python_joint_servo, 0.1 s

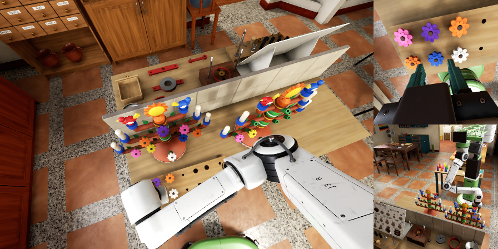R joints 17 43 -122 118 35 -91 103, 508 295 88, 0 0 -100, 20 -98 0, 46. Torso joints 599. Base. Head -6 65. Camera 502 189 717, 42 -4 -91, -10 -99 0
arm.servo_j([0.300, 0.751, -2.137, 2.064, 0.613, -1.597, 1.806])
arm.gripper.move(0.046)
torso.move(0.599)
base.move(0.000, 0.000, 0.000)
head.move(-0.101, 1.138)

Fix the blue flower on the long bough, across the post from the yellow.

arm.servo_j([0.311, 0.735, -2.162, 2.016, 0.586, -1.548, 1.795])
head.move(-0.099, 1.138)
